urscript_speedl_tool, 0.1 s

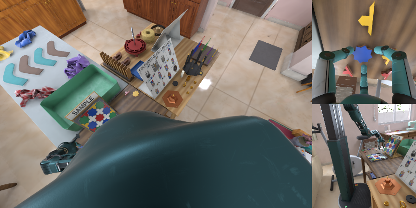R -526 791 0, 0 100 0, 55 0 -84, 60, tips 0 -38 152, 33 19 153, -33 19 153. Base. Camera 820, 0 91 41, 100 0 0

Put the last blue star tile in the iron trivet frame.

speedl(in_tool([-0.001, -0.001, 0.043, 0.00, 0.00, 0.00]), a=5)
rq_move(163)
set_thumb([0.000, -0.020, 0.000])
set_index([0.029, 0.020, 0.010])
set_middle([-0.030, 0.020, 0.010])
set_base([0.000, 0.000, 0.00])
